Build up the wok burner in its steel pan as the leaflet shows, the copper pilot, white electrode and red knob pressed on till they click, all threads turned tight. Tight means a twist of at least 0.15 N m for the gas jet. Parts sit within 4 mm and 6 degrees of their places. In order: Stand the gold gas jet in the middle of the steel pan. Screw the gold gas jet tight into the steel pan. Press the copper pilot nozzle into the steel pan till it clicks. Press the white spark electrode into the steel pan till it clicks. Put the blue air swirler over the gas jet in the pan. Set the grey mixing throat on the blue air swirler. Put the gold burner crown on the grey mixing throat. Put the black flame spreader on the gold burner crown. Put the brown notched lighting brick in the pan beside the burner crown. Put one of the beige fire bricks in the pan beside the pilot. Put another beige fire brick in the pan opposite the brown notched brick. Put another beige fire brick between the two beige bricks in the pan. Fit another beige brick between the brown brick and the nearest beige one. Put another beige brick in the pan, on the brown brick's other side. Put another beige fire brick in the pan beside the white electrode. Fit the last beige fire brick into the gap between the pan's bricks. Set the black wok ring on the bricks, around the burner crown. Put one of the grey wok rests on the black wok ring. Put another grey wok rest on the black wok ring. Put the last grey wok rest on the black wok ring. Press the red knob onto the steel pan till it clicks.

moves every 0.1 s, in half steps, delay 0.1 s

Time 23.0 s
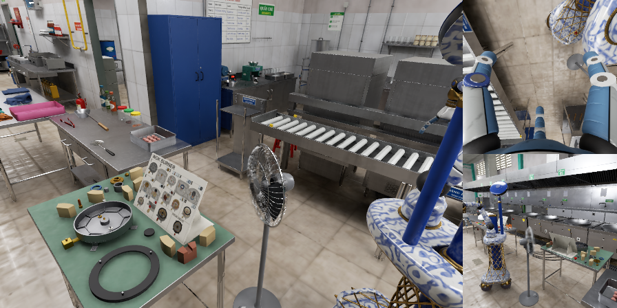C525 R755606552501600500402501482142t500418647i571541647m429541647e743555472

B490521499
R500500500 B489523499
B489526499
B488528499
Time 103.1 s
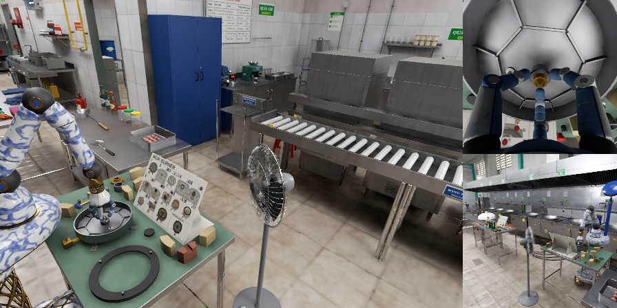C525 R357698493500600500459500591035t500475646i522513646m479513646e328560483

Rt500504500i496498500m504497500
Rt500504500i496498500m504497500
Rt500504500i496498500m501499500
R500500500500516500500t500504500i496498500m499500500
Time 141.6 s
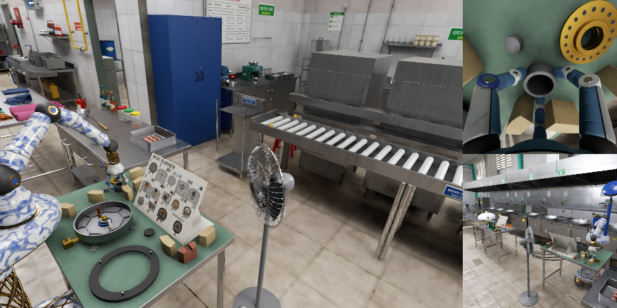C525 R341706572500600500572500569049t500468646i528516646m472517646e297587532

R500496500
R500480500
R499460496
R502428486
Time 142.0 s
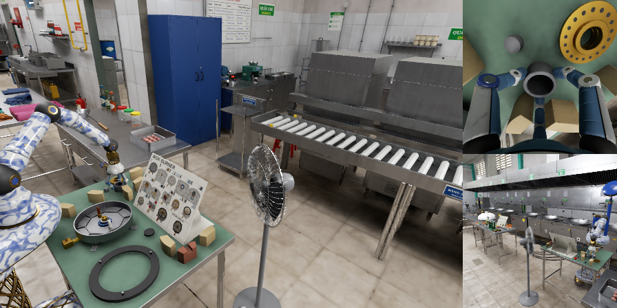C525 R341705572500600500572500569049t500468646i528516646m471516646e297586532

R504404473
R509400450
R514416425e492432439
R519442403e498440438
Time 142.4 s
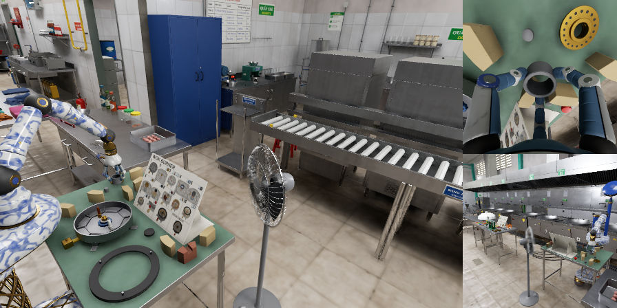C525 R342688566501600500572499569048t500468646i528516646m471516646e295574523

R519466390e506448441
R520484382e514456442
R522494380e519464445
R524498380e521470449
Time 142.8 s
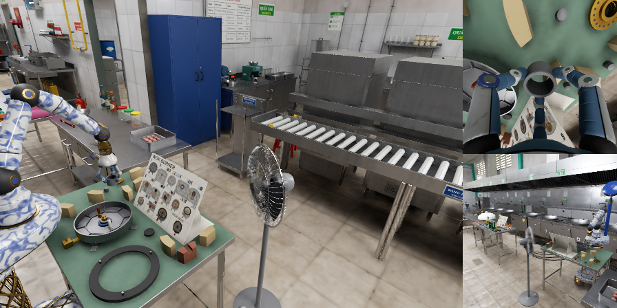C525 R346679545501600501572499569048t500468646i528516646m471516646e296562510

R522498382i488491495m514493496e521474449
R522500380e523476448
R522500380e524480450
R520498382e522484453
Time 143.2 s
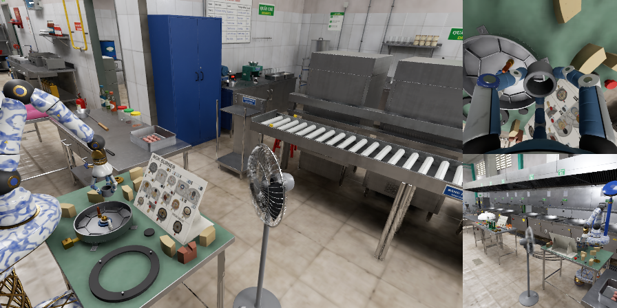C525 R351679520501600501572499569048t500468646i528516646m472516646e301556498

R519500388
R518514409498500500500
R513528436
R507534465
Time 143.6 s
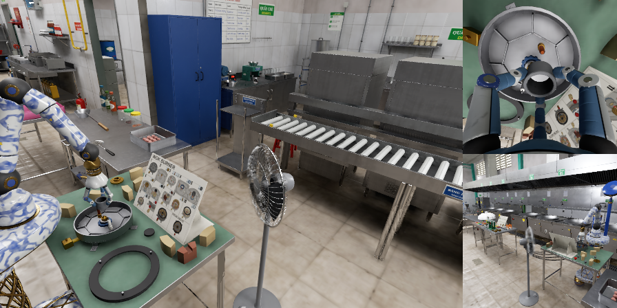C525 R355680497500600501572499569048t500468646i528516646m472517646e306553489

R502528486
R499518496
hold
hold
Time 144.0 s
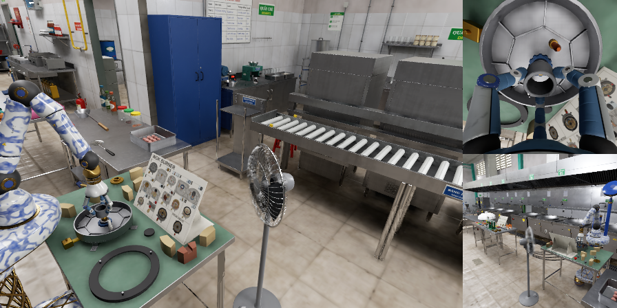C525 R356687493500600500572500569048t500468646i528516646m472517646e312555492

hold
hold
R504512499
R506526501
R504534501
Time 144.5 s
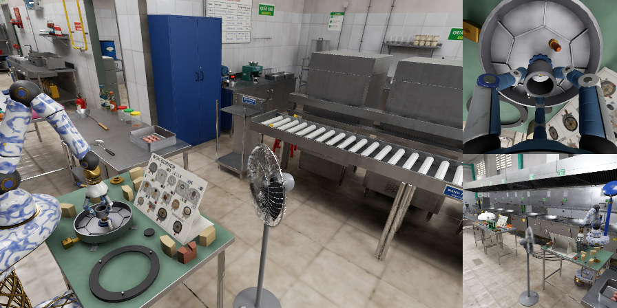C525 R356688493500600500572500569048t500468646i528516646m472517646e313556492

R502532500
R500526500
R500518500
R500508500t500511497m513492495
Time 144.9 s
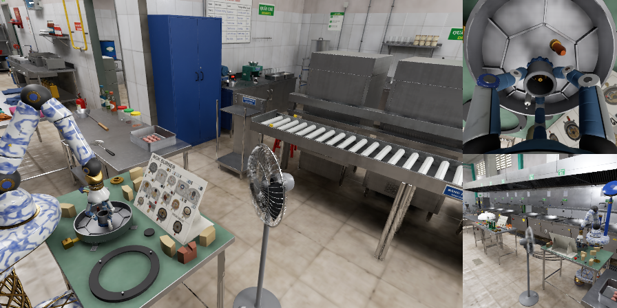C525 R357695493500600500572500569048t500468646i528516646m472517646e319560495

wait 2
Rt500506499i494496498m507496498
Rt500500499i500500501m500501500
Rt500499500i501500500m499501500
R500498500t500499500i501501500m499501500
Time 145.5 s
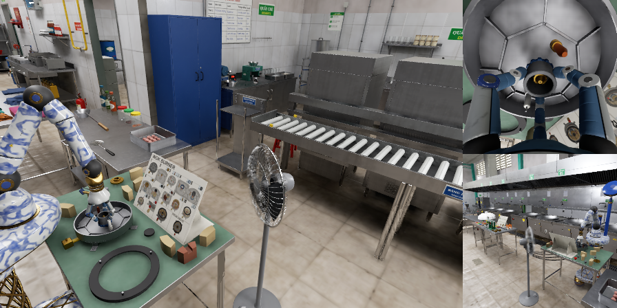C525 R357696493500600500572500569051t500467646i529516647m471517646e320560495

Rt500498500i501501499m499501500
Rt500498500i502501500m498501500
Rt500495500i504502500m496502500
Ri504502500
hold
R500492500i501501500
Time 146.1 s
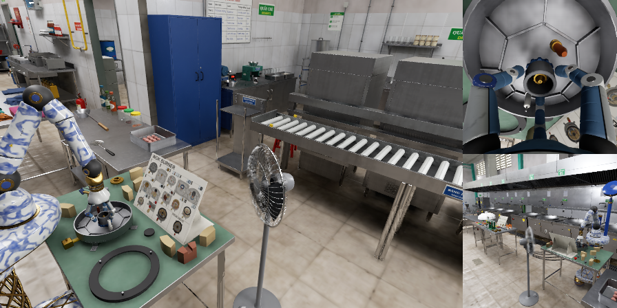C525 R357696493500600500572500569060t500462647i533518647m467519647e320560495

R498476500
R497460505
R492450515
R484456534t500496500i504503500m496502500
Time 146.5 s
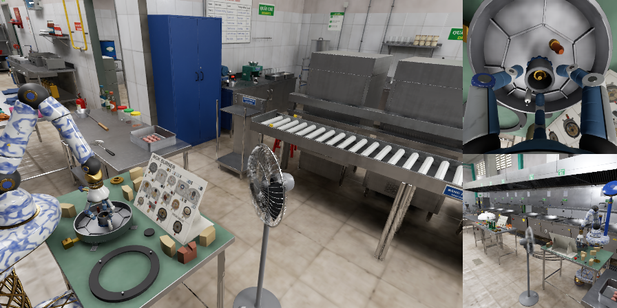C525 R356691493500600500572500569062t500461647i534519646m466520647e316558494

R472476562t500490500i509505500m491505500
R461492586t500487500i511507500m489506500
R457500603e457510542
R457500611e456516548
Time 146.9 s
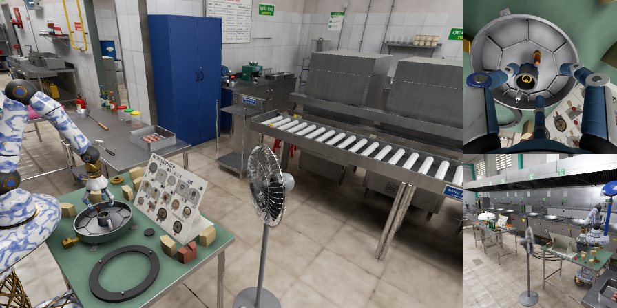C525 R351685505501600500572500569080t500452647i541524647m459524647e306555495

R459500617i502501500m498501500
R461500616
R466500618
R470498619
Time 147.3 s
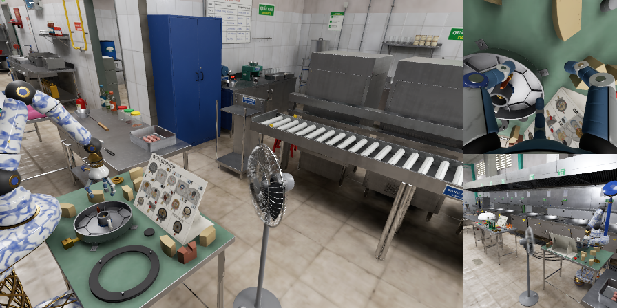C525 R342685529501600499572500569089t500447647i545526647m455526647e296559505

R474498619
R476500620
R478500620
R482500622
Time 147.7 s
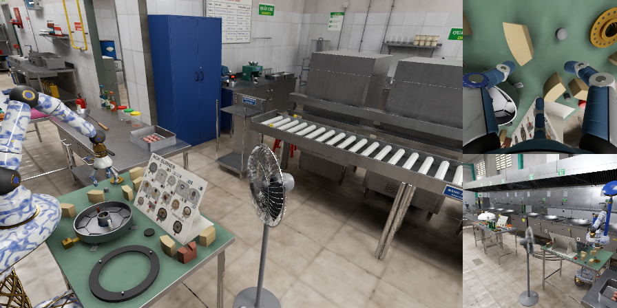C525 R336685554500600499572501569089t500447647i546526647m455526647e291566516

R484500623e487556552
R486502617e493560551
R488504605e500556544
R493516584e507554539
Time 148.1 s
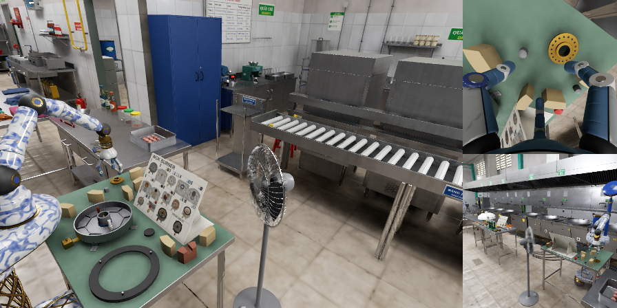C525 R332685579500600498572501569089t500447647i546526647m455526647e288578527

R500544557e511554535
R502562532
R502556514
R502536502
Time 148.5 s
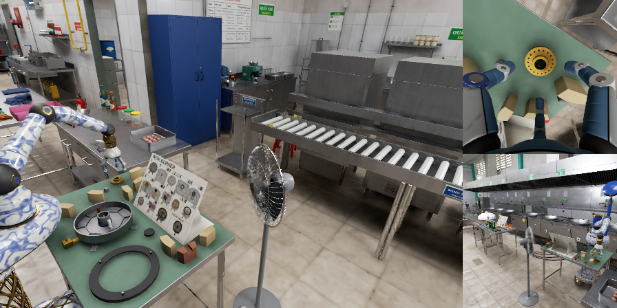C525 R330693592500600498572501569089t500447647i546526647m455526647e289590535

hold
R502504500
hold
hold
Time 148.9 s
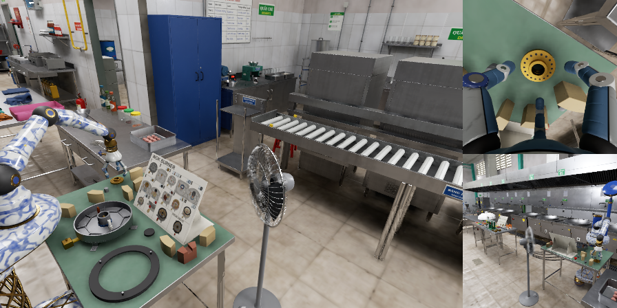C525 R331698593500600500572500569089t500447647i546526647m455526647e290592536

hold
R497510496
R493524495
R494542497
R496552499
